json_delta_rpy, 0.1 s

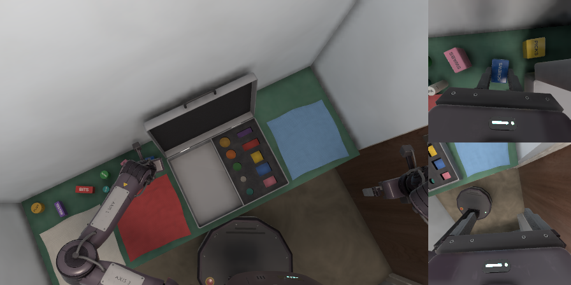R 388 -328 1134, 0 0 -100, 26 -97 0, 110. L 475 420 831, 24 8 -97, 30 -95 0, 35. Base. Camera 335 175 2110, 18 0 -98, 2 -100 0

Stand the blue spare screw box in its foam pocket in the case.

{"left": {"position": {"x": -2.4, "y": -1.2, "z": 15.2}, "grip": 0.30}}
